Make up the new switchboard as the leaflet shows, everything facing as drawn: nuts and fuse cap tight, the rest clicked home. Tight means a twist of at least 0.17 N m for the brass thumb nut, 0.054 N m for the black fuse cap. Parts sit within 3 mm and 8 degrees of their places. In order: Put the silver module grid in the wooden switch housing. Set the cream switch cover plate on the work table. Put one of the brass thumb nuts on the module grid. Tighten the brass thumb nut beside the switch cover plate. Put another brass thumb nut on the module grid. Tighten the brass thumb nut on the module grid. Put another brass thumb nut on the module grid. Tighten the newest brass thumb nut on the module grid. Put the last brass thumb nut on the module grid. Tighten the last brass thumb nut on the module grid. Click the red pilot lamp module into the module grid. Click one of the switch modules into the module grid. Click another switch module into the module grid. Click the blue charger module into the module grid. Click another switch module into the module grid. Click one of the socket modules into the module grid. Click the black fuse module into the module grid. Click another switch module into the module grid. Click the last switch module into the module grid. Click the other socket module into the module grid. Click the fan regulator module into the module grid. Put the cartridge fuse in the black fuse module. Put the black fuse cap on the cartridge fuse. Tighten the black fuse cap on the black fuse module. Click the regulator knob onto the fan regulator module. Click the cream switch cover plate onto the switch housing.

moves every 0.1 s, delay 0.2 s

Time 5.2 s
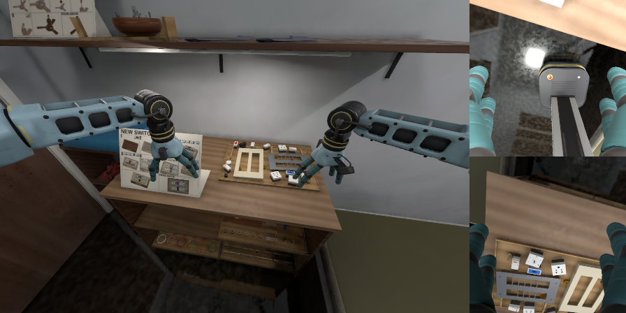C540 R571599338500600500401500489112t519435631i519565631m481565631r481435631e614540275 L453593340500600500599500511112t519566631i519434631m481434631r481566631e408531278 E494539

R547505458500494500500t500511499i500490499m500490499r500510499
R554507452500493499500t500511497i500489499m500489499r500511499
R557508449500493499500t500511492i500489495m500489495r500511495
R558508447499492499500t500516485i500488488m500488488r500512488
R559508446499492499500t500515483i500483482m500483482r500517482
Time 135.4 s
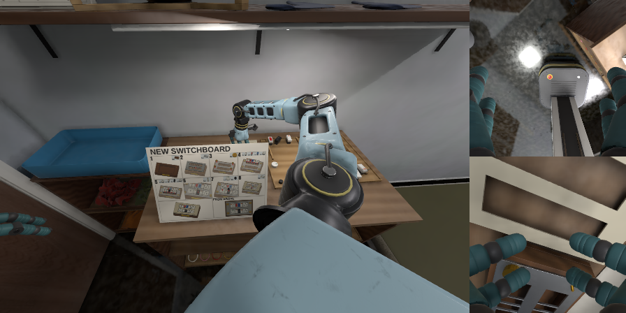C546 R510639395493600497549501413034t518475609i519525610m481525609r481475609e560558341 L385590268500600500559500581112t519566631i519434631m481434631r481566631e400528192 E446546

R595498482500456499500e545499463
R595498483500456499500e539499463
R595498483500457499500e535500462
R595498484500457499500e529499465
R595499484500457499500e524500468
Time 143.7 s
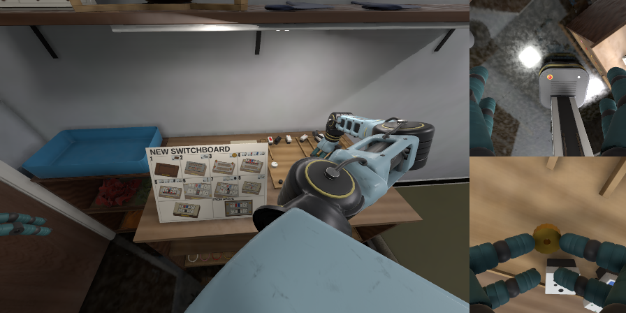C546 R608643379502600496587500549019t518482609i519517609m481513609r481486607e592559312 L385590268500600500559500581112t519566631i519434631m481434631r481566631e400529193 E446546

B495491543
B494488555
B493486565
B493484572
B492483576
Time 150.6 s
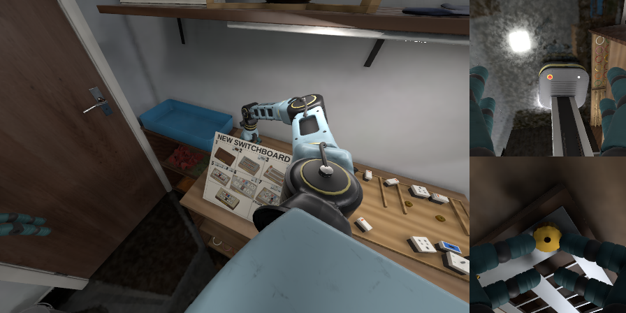C546 R521647404501600497588500548018t518483608i519517609m481513609r481486607e553560343 L385590268500600500559500581112t519566631i519434631m481434631r481566631e400528193 E446546

R491500497500557500500
R489500498500567500500
R489500500500571500500
R489500503500573500500
R490500505500574500500e488499503
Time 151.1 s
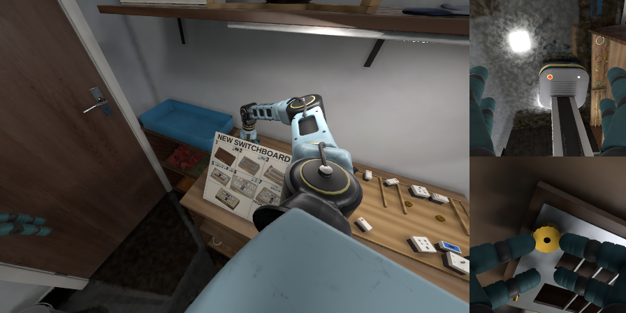C546 R518647404499600497597500476018t518483608i519517609m481513609r481486607e552560344 L385590268500600500559500581112t519566631i519434631m481434631r481566631e401528193 E446546

R492500506500574500500
R494500508500574500500
R496500509500574500500m500499501
R498500509500574500500
R501500509500574500500
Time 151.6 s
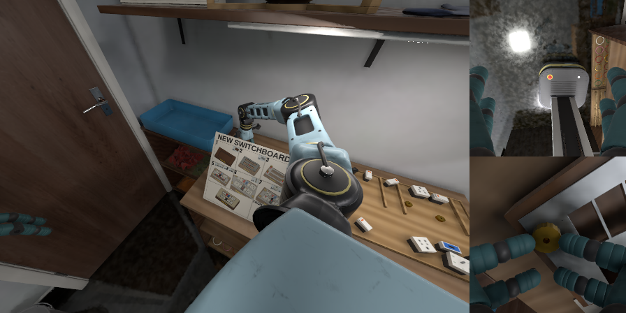C546 R514647406497600499541500409018t518482608i519517609m481513609r481486607e549560345 L385590268500600500559500581112t519566631i519434631m481434631r481566631e401528193 E446546

R503500509500573500500t500502499m500499501
R505500509500573500500m500499501
R507500508500574500500
R509500506501574500500e492500502
R511500504501574500500e495498501
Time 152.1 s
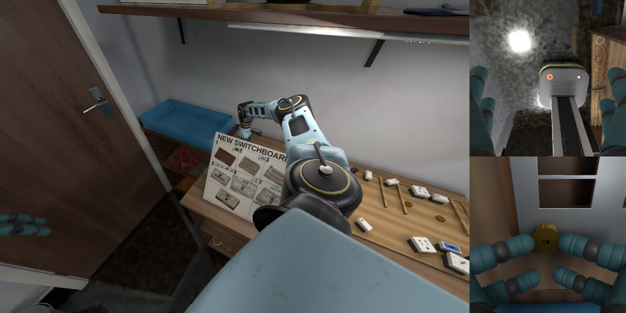C546 R515647411497600502446500416018t518482608i519516608m481512610r481486607e545561345 L385590268500600500559500581112t519566631i519434631m481434631r481566631e401528192 E446546

R512499502501574500500
R512500500501574501500
R513499497501574500500
R512500495500572500500
R510500494500562500500
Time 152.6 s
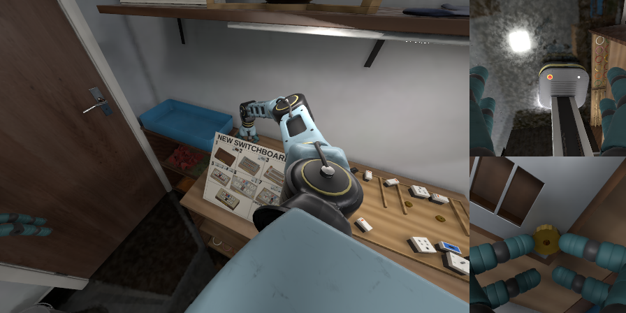C546 R519647413500600503400500501018t518482608i519517608m481512611r481486607e544561345 L385590268500600500559500581112t519566631i519434631m481434631r481566631e401528192 E446546

R508500494500550500500m500499501
R505499495501532500500
hold
hold
Ri500496498m500499500
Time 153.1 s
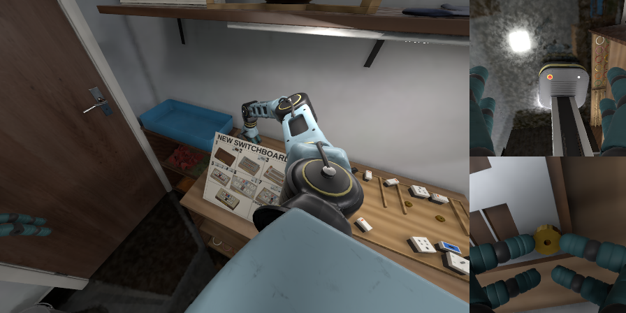C546 R522647412502600502426500567018t518483608i519517609m481511611r481486607e545560345 L385590268500600500559500581112t519566631i519434631m481434631r481566631e400528192 E446546

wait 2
R500500498500497500500t500501500i500498499
R499500499500493500500t500499500i500499500m500501500
R498499499500483500500t500498500i500502500m500503500r500498500
R496499500500472500500t500495500i500504500m500505500r500495500
R494499501501456500500t500494501i500507500m500512499r500493501
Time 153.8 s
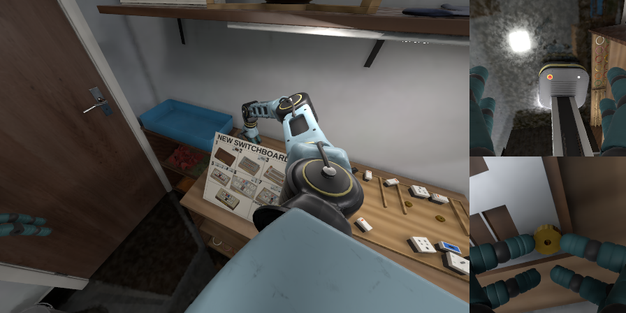C546 R522647412502600503425500566020t518482608i519518609m481510611r481486607e545560345 L385590268500600500559500581112t519566631i519434631m481434631r481566631e400528192 E446546

R492498501501442500500i500507500m500513498r500493501
R490498500501433500500t500498501i500503500m500510498r500495502
R489498499501429500500m500505498
R489499497501427500500i500499500m500501499
R489499495501427500500i500499500
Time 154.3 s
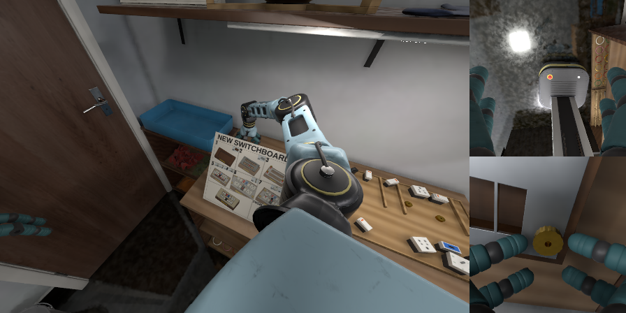C546 R519647413500600504401500515032t518476609i519525609m481522610r481478608e545561345 L385590268500600500559500581112t519566631i519434631m481434631r481566631e400528192 E446546

R490498492501426501500
R492498490501426501500
R494499488501426501500
R495499488501427501500
R498499487500427501500
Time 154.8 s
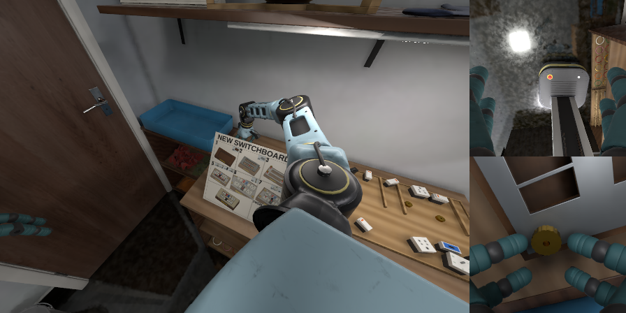C546 R515647411496600503435500424031t518476609i519524609m481524609r481477609e546561345 L385590268500600500559500581112t519566631i519434631m481434631r481566631e400528192 E446546

R500499487500427500500
R503498487500426501500
R505498488500426501500
R508499489500426501500e502498500
R509499490500426500500
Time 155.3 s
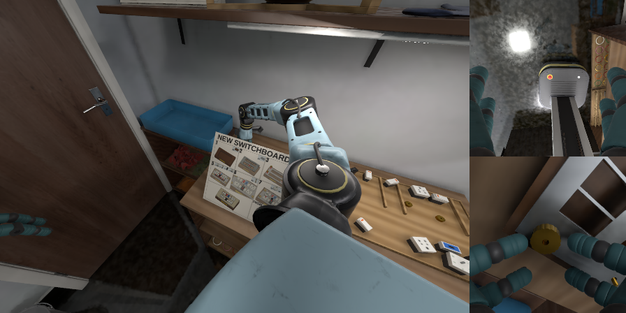C546 R514647407494600498529500404031t518476609i519524609m481524609r481477609e549562344 L385590268500600500559500581112t519566631i519434631m481434631r481566631e400528192 E446546

R510499492499427500500
R511499494499427500500
R512499496499427500500
R512499499499426500500
R512498502499426500500
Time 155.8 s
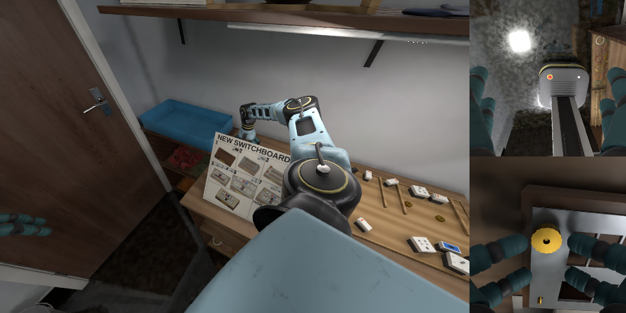C546 R517647403498600493596500474031t518476609i519524609m481524609r481477609e550561344 L385590268500600500559500581112t519566631i519434631m481434631r481566631e400528192 E446546

R511499504499426500500
R509499506500427500500
R508499507500427500500
R506499508500427499500
R504498509500428499500e495499502
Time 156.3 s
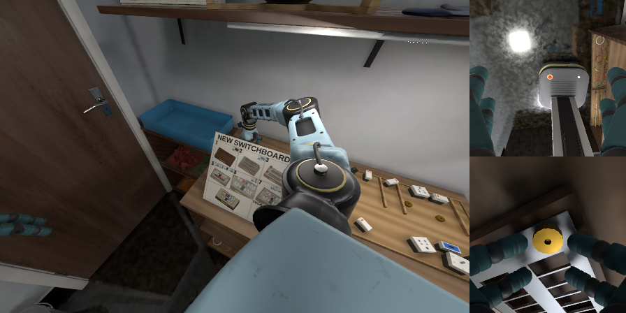C546 R522647405505600494573500568031t518476609i519524609m481524609r481477609e550562344 L385590268500600500559500581112t519566631i519434631m481434631r481566631e400528192 E446546

R502499509500437499500
R501498507500450500500
R500499504500468500500
hold
R500499500
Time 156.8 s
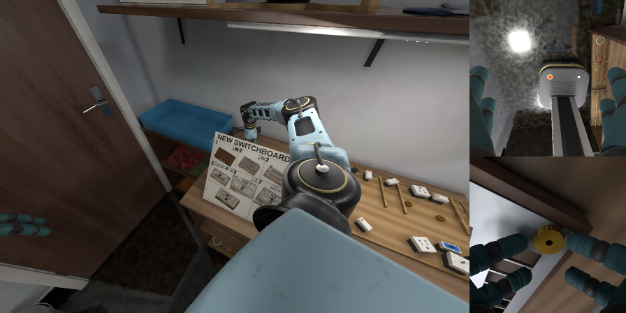C546 R524647409508600500491500600031t518476609i519524609m481524609r481477609e549562344 L385590268500600500559500581112t519566631i519434631m481434631r481566631e400528192 E446546

hold
hold
hold
R501499498500502500500t500505500i500495500m500495500r500505500
R501499498500503500500
R501499497500504500500t500505500i500495500m500495500r500505500
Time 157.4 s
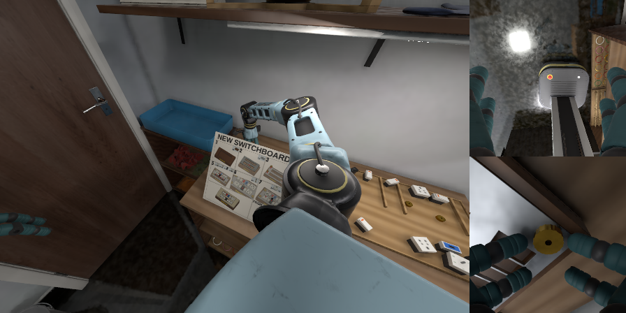C546 R524647409508600502477500597031t518476609i519524609m481524609r481477609e549562344 L385590268500600500559500581112t519566631i519434631m481434631r481566631e400528192 E446546

R500498497501506500500t500504500i500495500m500495500r500504500
R500498496501515500500t500501500i500497499m500497499r500502499
R500498494500526500500t500503498i500494497m500495497r500505497
R500499491500543500500t500505496i500491494m500493495r500508495
R499499489500557500500i500492494r500507495
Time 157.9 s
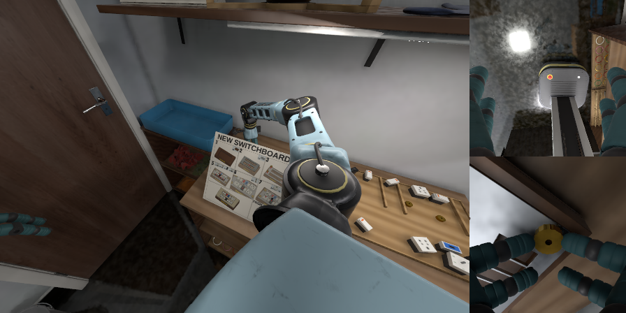C546 R524647409508600501487500599020t518482609i519519609m481517609r481483609e549562344 L385590268500600500559500581112t519566631i519434631m481434631r481566631e400528192 E446546

R497499487500567500500t500505497i500491495m500495497r500506497
R495498487500572500500t500505498i500492496m500498500r500502500
R493498489500573500500t500504499i500493497m500500501r500500502
R491498490500574500500t500503499i500494497m500502502r500498502
R490498493500574500500t500502499i500495497r500497502e496498501
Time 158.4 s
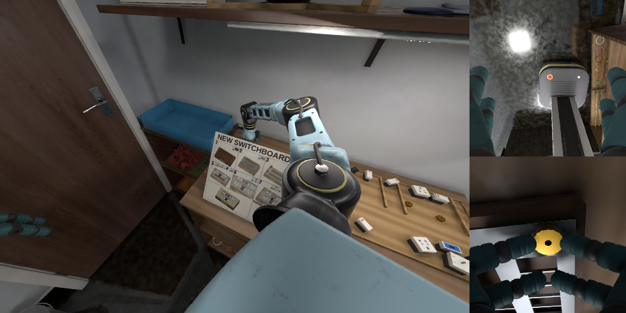C546 R523647405506600495563500578018t518484608i519518609m481510605r481491604e550562344 L385590268500600500559500581112t519566631i519434631m481434631r481566631e400528192 E446546

R489499495500574500500t500502499i500496498m500503502r500497502
R488499497500574500500t500501500i500497499m500503502r500497502
R488499499500574500500
R489499502500574500500r500498501
R490499504500574500500
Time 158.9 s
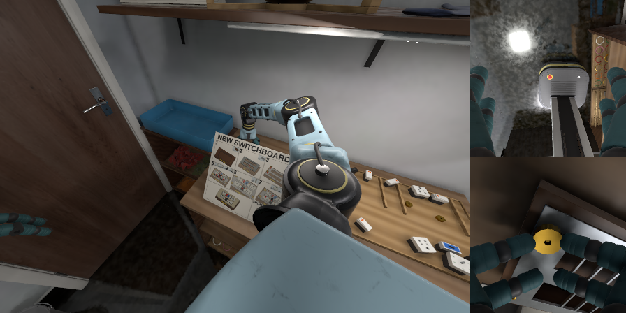C546 R518647403498600491597500478019t518483609i519518609m481514607r481487607e549562344 L385590268500600500559500581112t519566631i519434631m481434631r481566631e400528192 E446546

R492499506500574500500t500502499
R493499508500574500500i500497498
R496499509500574500500t500503499r500501500
R498499510501574500500r500501499e496497502
R500499510501574500500i500496498m500499499
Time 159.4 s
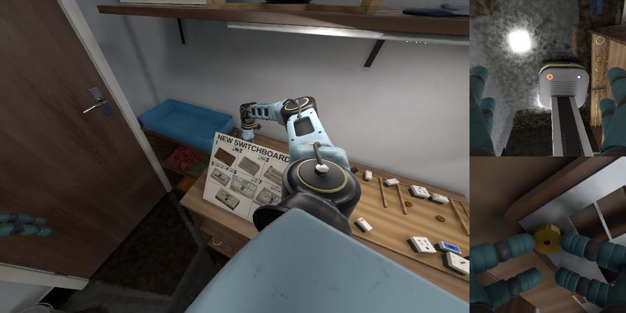C546 R514647406492600496542500409019t518482609i519518609m481514608r481486608e549562344 L385590268500600500559500581112t519566631i519434631m481434631r481566631e401528192 E446546

R502499510501574500500
R505499509500574500500
R507499508500574500500
R509499506500574500500
R510499504501574500500
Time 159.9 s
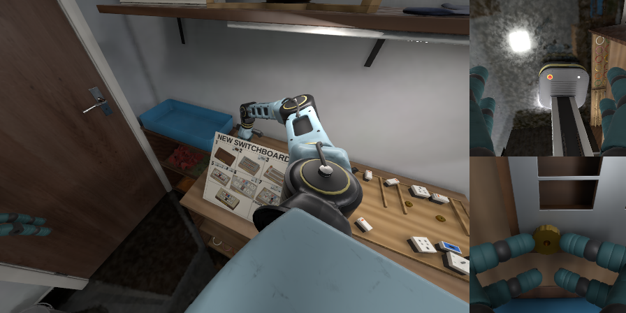C546 R515647411493600504445500416019t518482609i519517609m481514607r481487607e548561344 L385590268500600500559500581112t519566631i519434631m481434631r481566631e400528192 E446546

R512499502501574500500
R512499500501574500500
R513499497500574500500i500497499m500501501
R512499495500572500500r500499501e496496501
R510499494500563499500
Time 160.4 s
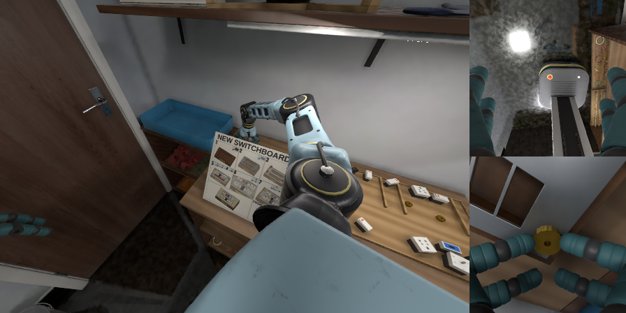C546 R519647413500600508400500502019t518482609i519517609m481513607r481487607e548560344 L385590268500600500559500581112t519566631i519434631m481434631r481566631e400528192 E446546

R508499494501550499500i500497498
R505499495501532499500t500502499m500501500
Rr500499500
R501499498500506500500t500501499
hold
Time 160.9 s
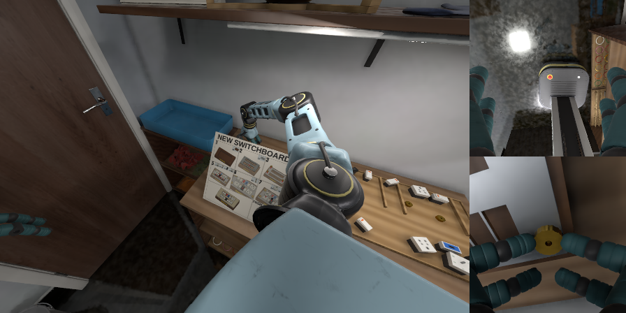C546 R522647412506600506427500568019t518483609i519518609m481514608r481486608e547559345 L385590268500600500559500581112t519566631i519434631m481434631r481566631e400528192 E446546

Rt500502499
Ri500496498m500499500r500501500
R500499498500498500500t500501499i500498499
R500499499500496500500t500499500i500500501m500501500r500501500
R499498499500489500500t500497500i500502500m500503500r500497500
R498498500501479500500t500496500i500505500m500505500r500495500
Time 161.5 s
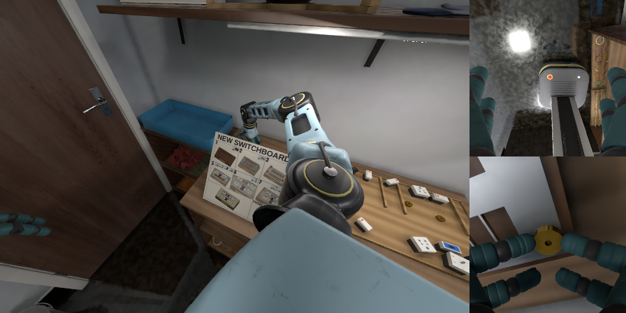C546 R522647412506600506429500570019t518483609i519518609m481514608r481486608e547559345 L385590268500600500559500581112t519566631i519434631m481434631r481566631e400528192 E446546

R495498501501464500500t500494500i500506500m500507501r500492501
R492498502501448500500t500496500m500506501r500493501
R490498502500436500500i500502499
R489498501500429500500m500503501r500497501
R488498498500426500500i500499499
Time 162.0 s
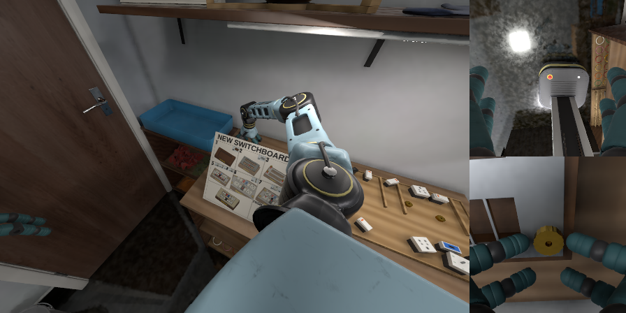C546 R521647413504600508409500543031t518477609i519524610m481520608r481480608e548559345 L385590268500600500559500581112t519566631i519434631m481434631r481566631e400528192 E446546

R488499495500425500500i500499500
R489499493500425500500r500499500
R491499491500425500500
R493499489500425501500
R495499488500425501500
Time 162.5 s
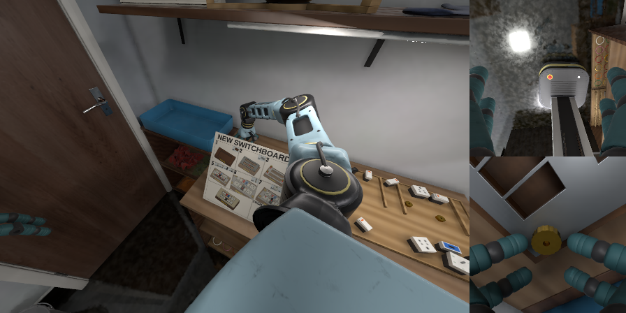C546 R516647412496600507415500447031t518476609i519524609m481523609r481477609e548561344 L385590268500600500559500581112t519566631i519434631m481434631r481566631e400528192 E446546

R497499487500425501500e499499499
R500499486501425500500
R501498487501425500500
R504499487500425500500
R507499488500425500500
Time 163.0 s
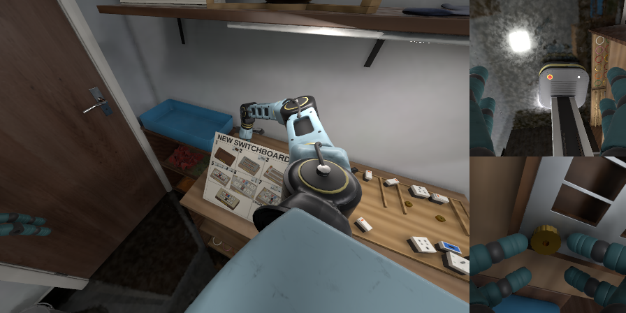C546 R514647408491600500501500400031t518476609i519523609m481523609r481477609e549561344 L385590268500600500559500581112t519566631i519434631m481434631r481566631e400528192 E446546

R509499489500425500500
R510499492500425500500
R511499494500425500500
R512499496500426500500
R512499498500426500500
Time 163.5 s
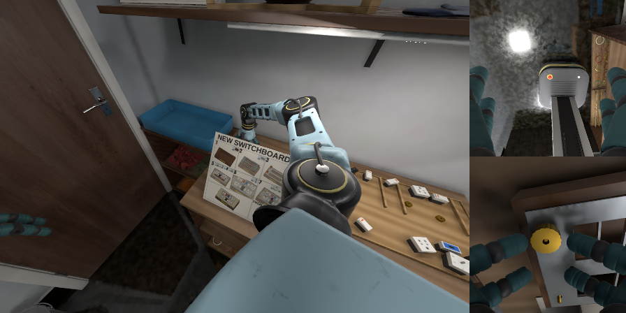C546 R517647404496600492591500459031t518476609i519523609m481523609r481477609e549562344 L385590268500600500559500581112t519566631i519434631m481434631r481566631e400528192 E446546

R512498501500425500500
R512499503500425500500e497499501
R510499505500425500500e496497501
R509499507500425500500e496498501
R506499509500425499500
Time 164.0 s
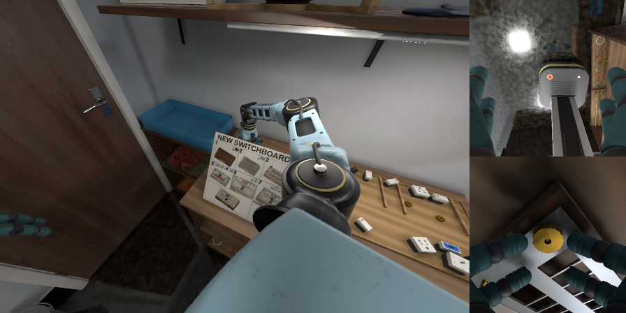C546 R521647404504600493588500548031t518476609i519523609m481523609r481477609e550562344 L385590268500600500559500581112t519566631i519434631m481434631r481566631e400528192 E446546

R504499510500425499500
R502499510500432500500
R501499508500443500500
R500499505500459500500
R500499502501476500500
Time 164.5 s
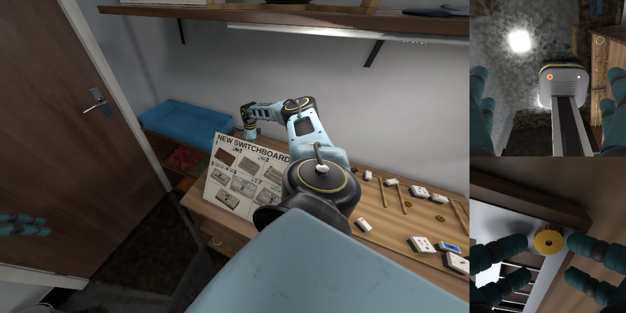C546 R524648408509600499506500600031t518476609i519523609m481523609r481477609e549562344 L385590268500600500559500581112t519566631i519434631m481434631r481566631e400528192 E446546

R500498500
hold
hold
R500499499500500500500
hold
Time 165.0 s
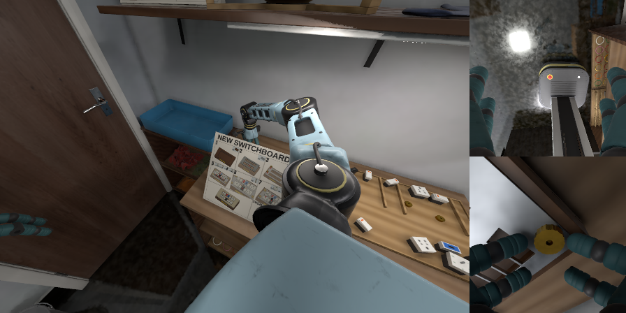C546 R524648410508600503469500595031t518476609i519523609m481523609r481477609e549562344 L385590268500600500559500581112t519566631i519434631m481434631r481566631e400528192 E446546

hold
hold
R500499498500501500500t500505500i500495500m500495500r500505500
R501498498500503500500
R501498497500504500500t500505500i500495500m500495500r500505500
R501498497500507500500t500501500i500499500m500499500r500501500
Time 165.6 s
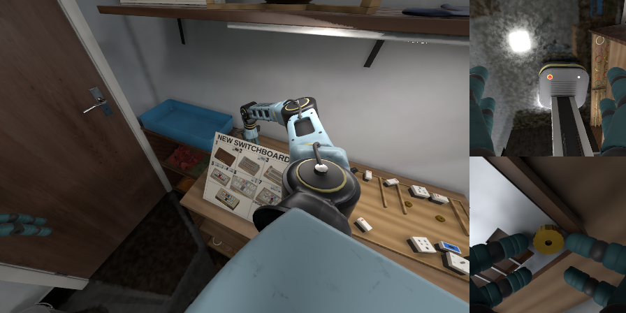C546 R523648410508600503470500595027t518478609i519522609m481522609r481478609e549562344 L385590268500600500559500581112t519566631i519434631m481434631r481566631e400528192 E446546

R501499496500515500500t500501499i500497498m500498498r500502498
R501499494500526500500t500502498i500495496m500496497r500504497
R500499491500543500500i500495497
R499499488500558500500i500495497m500496498
R497498487500568500500t500502499i500495498r500503499
